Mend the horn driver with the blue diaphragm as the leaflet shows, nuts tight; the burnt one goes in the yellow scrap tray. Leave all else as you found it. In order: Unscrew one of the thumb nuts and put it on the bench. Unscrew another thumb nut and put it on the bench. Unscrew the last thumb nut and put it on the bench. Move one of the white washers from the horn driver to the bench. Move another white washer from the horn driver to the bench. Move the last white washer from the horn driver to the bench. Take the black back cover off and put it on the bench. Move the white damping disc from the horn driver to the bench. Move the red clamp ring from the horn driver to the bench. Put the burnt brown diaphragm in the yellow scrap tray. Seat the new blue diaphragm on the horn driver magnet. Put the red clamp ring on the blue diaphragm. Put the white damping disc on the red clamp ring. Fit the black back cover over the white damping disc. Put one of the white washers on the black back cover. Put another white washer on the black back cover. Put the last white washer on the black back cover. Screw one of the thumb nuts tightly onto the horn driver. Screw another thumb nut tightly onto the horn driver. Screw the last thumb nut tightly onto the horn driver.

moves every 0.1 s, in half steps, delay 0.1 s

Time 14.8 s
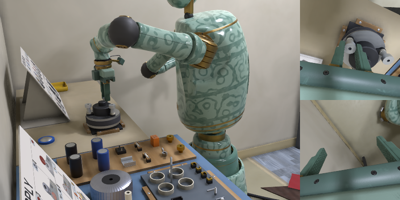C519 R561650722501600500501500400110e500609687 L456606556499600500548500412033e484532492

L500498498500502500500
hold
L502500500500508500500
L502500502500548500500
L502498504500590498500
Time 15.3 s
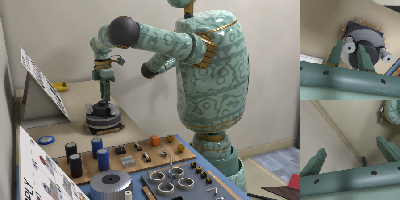C519 R561650722501600500501500400110e500609687 L456606556499600500535500406033e483533491

L500500502500612498500
L500500500500614500500
L500500500502616500500
L502498500502616500500
L500500498500616500500
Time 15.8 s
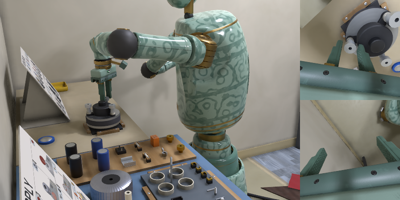C519 R561650722501600500501500400110e500609687 L456606556500600500437500422033e482543489

L500500500500616500500e496540496
L500500500500616500500
L502500500500614500500
L502500500500616500500
L500500500500616500500
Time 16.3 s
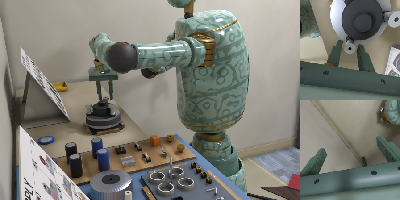C519 R561650722501600500501500400110e500609687 L456606556500600500401500517033e481552488

L500500500500616500500
L502498500500614500500
L502498500500616500500
L500500500500616500500e500542502
L500500500502616500500
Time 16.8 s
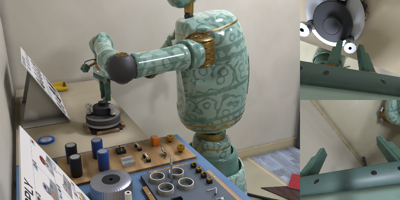C519 R561650722501600500501500400110e500609687 L456606556500600499466500594033e481561489

L500500500500614500500
L502500500500614500500
L502500500500616500500
L500500500500616500500e502542510
L500500500500614500500e500530508
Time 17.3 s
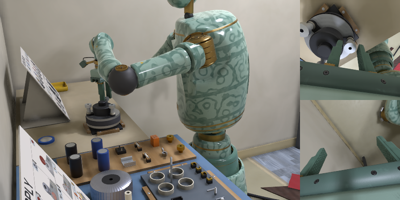C519 R561650722501600500501500400110e500609687 L456606555500600500566501575033e481571491

L502500500500614500500e500512502
L500498500500616500500e500506500
L500498498500616500500e502508502
L500500500500608500500
L502500500500568500500
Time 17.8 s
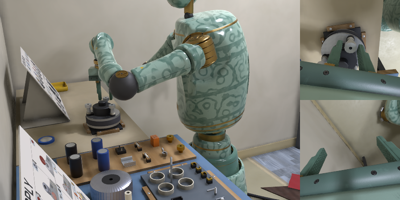C519 R561650722501600500501500400110e500609687 L456606555499600499598500482033e481574492

hold
L500500500500504500500
hold
hold
L502498500500498500467
hold
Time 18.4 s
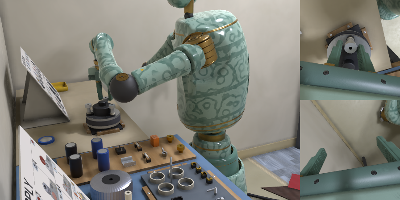C519 R561650722501600500501500400110e500609687 L456606555500600500596500471033e482575493

L500498500500500500500
hold
L500498500500492500500
L500498500500452500500
L502498500500410500500
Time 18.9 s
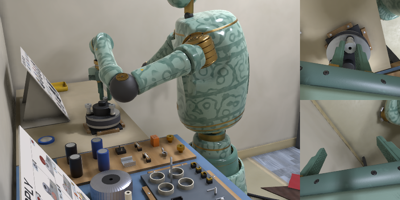C519 R561650722501600500501500400110e500609687 L456606555500600500597500477023e481574492

L502498498500390500500
L502498498500386500500
L502498500498384500500e498464492
L500498500498384500500
L500498500500386500500
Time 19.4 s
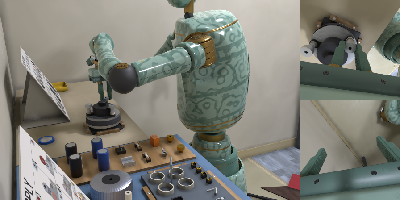C519 R561650722501600500501500400110e500609687 L456606556499600500571500570023e481564489

L500498498500384500500
L500498498500384500500
L500498498498384500500
L500498498498384500500
L500498498498384500500
